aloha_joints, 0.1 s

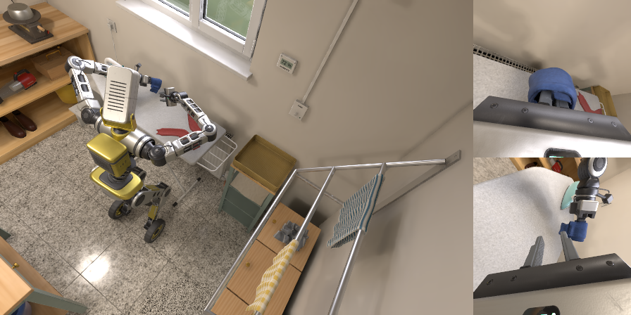R joints 99 31 -88 102 -67 39 -87, 444 83 1035, 11 83 -54, 40 46 79, 33. L joints -42 127 26 107 164 0 164, 572 229 990, 75 -48 -46, -21 -83 52, 4. Torso joints 329. Base. Camera -514 -780 2195, 58 16 -80, 48 -86 18
[-0.729, 2.221, 0.451, 1.862, 2.857, 0.001, 2.867, 0.03, 1.721, 0.536, -1.541, 1.783, -1.172, 0.674, -1.527, 0.30, 0.329, 0.000, 0.000, 0.000]

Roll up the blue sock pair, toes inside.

[-0.782, 2.216, 0.476, 1.808, 2.854, 0.001, 2.864, 0.00, 1.721, 0.536, -1.541, 1.783, -1.172, 0.674, -1.527, 0.30, 0.329, 0.000, 0.000, 0.000]
